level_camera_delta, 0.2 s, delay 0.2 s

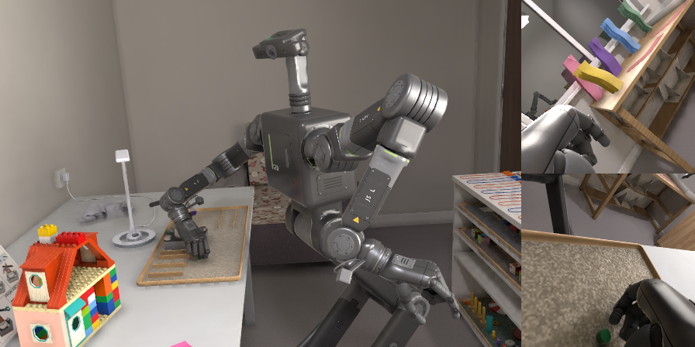R -258 687 1612, 0 100 0, 67 0 -74, 14, tips 17 26 106, 17 68 108, 6 44 74, -10 41 66, -21 39 60. L 305 527 884, 44 89 -9, -76 42 49, 35, tips 15 -12 124, 15 -81 125, 7 -44 74, -10 -41 66, -22 -39 60. Base. Camera 696, -2 24 97, 100 7 0

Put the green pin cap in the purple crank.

R500505500500500500501t501500500i500499500m500500500r500500500l500500500 L500500500500500500501t500500500i500500500m499500499r500500500l500500500 B500500500
